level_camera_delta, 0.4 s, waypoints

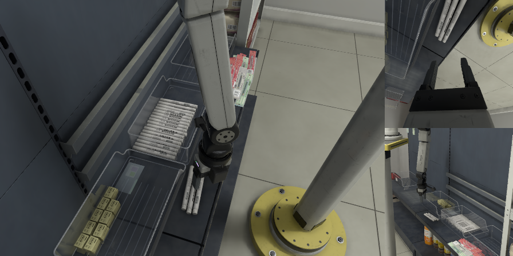R 40 572 344, -9 100 -2, 91 9 40, 46. Camera 719, 1 75 66, 100 -1 0

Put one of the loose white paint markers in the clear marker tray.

R488557509495550502500
